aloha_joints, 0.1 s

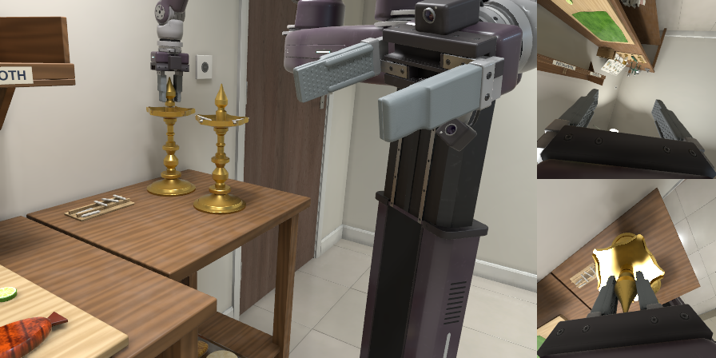R joints 53 59 -9 100 1 29 -160, 331 -546 273, 2 0 -100, -96 -27 -2, 33. L joints 84 26 45 121 -73 -75 -4, 294 428 376, 94 13 -31, -18 98 -13, 94. Torso joints 932. Base. Camera 448 713 403, -31 -91 -28, -95 30 5
[1.465, 0.452, 0.780, 2.107, -1.271, -1.311, -0.065, 1.00, 0.929, 1.026, -0.163, 1.753, 0.025, 0.512, -2.797, 0.35, 0.932, 0.000, 0.000, 0.000]

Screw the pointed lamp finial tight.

[1.467, 0.451, 0.780, 2.108, -1.273, -1.311, -0.066, 1.00, 0.931, 1.016, -0.147, 1.755, 0.020, 0.500, -2.364, 0.33, 0.932, 0.000, 0.000, 0.000]
